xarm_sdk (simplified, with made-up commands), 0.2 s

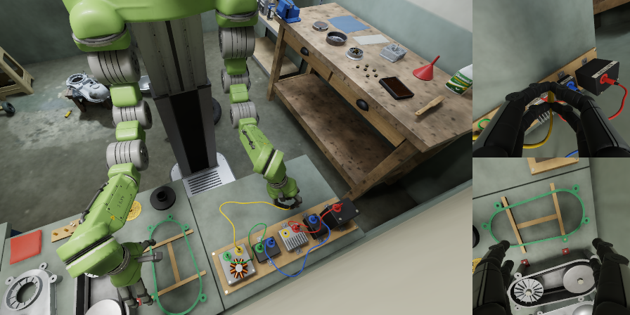R 611 -301 160, 7 5 -100, 97 -23 6, 126, tips 18 -74 147, 18 74 147, -18 74 147, -18 -74 147. L 584 197 125, 25 36 -90, 38 81 44, 0, tips 18 3 147, 18 -7 147, -18 -9 145, -18 8 145. Base. Camera 763 -110 830, -50 24 -83, 40 92 3
right.set_servo_cartesian([610.9, -301.1, 159.8, 176.5, -3.7, 76.8])
right.set_gripper_position(850)
right.move_thumb(18.4, -73.8, 146.7)
right.move_index(18.4, 73.7, 146.7)
right.move_middle(-18.4, 73.7, 146.7)
right.move_ring(-18.4, -73.7, 146.7)
left.set_servo_cartesian([583.5, 196.7, 125.5, 154.1, 3.7, 152.9])
left.set_gripper_position(0)
left.move_thumb(18.4, 2.5, 146.6)
left.move_index(18.4, -6.8, 147.2)
left.move_middle(-18.4, -8.9, 145.3)
left.move_ring(-18.4, 7.8, 145.3)
base.move(0.0, 0.0, 0.0)

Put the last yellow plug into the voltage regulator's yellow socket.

right.set_servo_cartesian([610.9, -301.0, 159.8, 176.5, -3.7, 76.8])
left.set_servo_cartesian([605.8, 177.8, 129.5, 161.1, 13.8, 160.0])
left.move_thumb(18.4, -24.5, 128.6)
left.move_index(18.4, 32.2, 119.2)
left.move_middle(-18.4, 25.1, 123.3)
left.move_ring(-18.4, -25.2, 123.3)
